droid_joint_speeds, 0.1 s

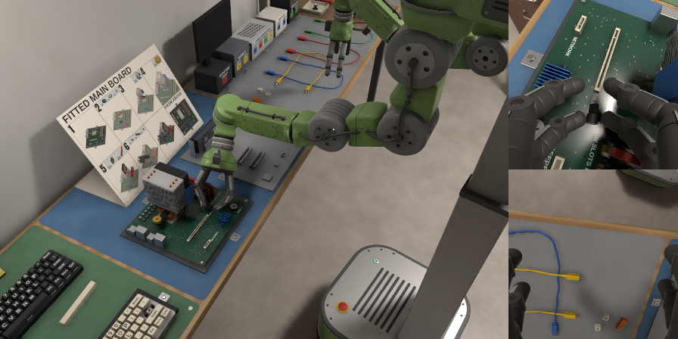R joints 6 -18 77 58 112 157 -4, 478 -237 160, 0 0 -100, -34 94 0, 126, tips 18 -74 147, 18 74 147, -18 74 147, -18 -74 147. L joints 7 -3 58 28 98 117 -14, 459 413 37, -27 65 -71, 87 48 11, 16, tips 18 16 147, 18 -16 146, -18 -14 145, -18 16 146. Torso joints 747. Base. Camera -148 957 930, 46 -56 -69, -78 -63 -2

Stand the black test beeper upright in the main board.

[0.00, 0.00, 0.00, 0.00, 0.00, 0.00, 0.00, 0.00, 0.000, 0.000, 0.000, 0.000, 0.000, 0.000, 0.000, 0.000, 0.000, 0.000, 0.000, 0.000, 0.00, 0.00, 0.00, 0.00, 0.00, 0.00, 0.00, 0.92, 0.000, -0.036, -0.003, 0.000, 0.017, -0.005, 0.000, 0.024, -0.010, 0.000, -0.019, -0.004, 0.000, 0.000, 0.000, 0.00]
